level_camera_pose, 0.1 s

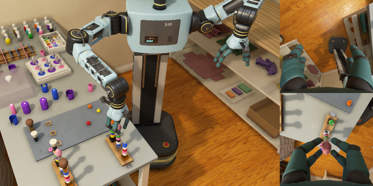R -57 909 771, 0 100 0, 61 0 79, 22, tips 19 -18 131, 19 19 131, -19 19 131, -19 -19 131. L 427 715 995, 0 100 0, -99 0 -10, 112, tips 19 66 131, 19 -66 131, -19 -66 131, -19 66 131. Base. Camera 1076, 2 68 74, 100 -4 0
R486727443500600500561500579022t500500500i500500500m500500500r500500500 L607679499500600500401500490112t500500500i500500500m500500500r500500500 B500500500

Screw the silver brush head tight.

R486727443501600500507500600019t500503500i500497500m500497500r500502500
